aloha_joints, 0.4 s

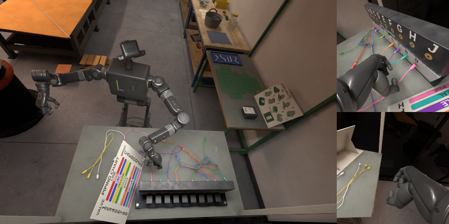R joints 23 67 21 122 82 -98 44, 371 -371 1163, 6 35 -93, 99 -17 0, 14, tips 18 26 106, 17 68 108, 6 44 74, -10 40 66, -22 40 59. L joints 76 45 -80 94 45 -99 138, 557 301 962, 33 -14 -93, -9 -99 12, 15, tips 17 -26 106, 17 -68 107, 6 -44 74, -10 -41 66, -22 -40 59. Torso joints 336. Base. Camera 846 277 2057, -58 5 -81, -12 98 15
[1.325, 0.778, -1.402, 1.638, 0.787, -1.722, 2.417, 0.15, 0.017, -0.026, 0.106, 0.017, -0.068, 0.107, 0.006, -0.044, 0.074, -0.010, -0.041, 0.066, -0.022, -0.040, 0.059, 0.404, 1.170, 0.371, 2.124, 1.425, -1.716, 0.773, 0.15, 0.018, 0.026, 0.106, 0.017, 0.068, 0.108, 0.006, 0.044, 0.074, -0.010, 0.040, 0.066, -0.022, 0.040, 0.059, 0.336, 0.000, 0.000, 0.000]

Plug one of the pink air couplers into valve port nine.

[1.309, 0.733, -1.383, 1.529, 0.802, -1.705, 2.442, 0.10, 0.017, -0.031, 0.105, 0.017, -0.064, 0.106, 0.006, -0.044, 0.072, -0.010, -0.041, 0.065, -0.021, -0.040, 0.058, 0.405, 1.170, 0.370, 2.124, 1.424, -1.715, 0.773, 0.15, 0.017, 0.026, 0.107, 0.017, 0.068, 0.108, 0.006, 0.044, 0.074, -0.010, 0.040, 0.066, -0.021, 0.040, 0.059, 0.336, 0.000, 0.000, 0.000]
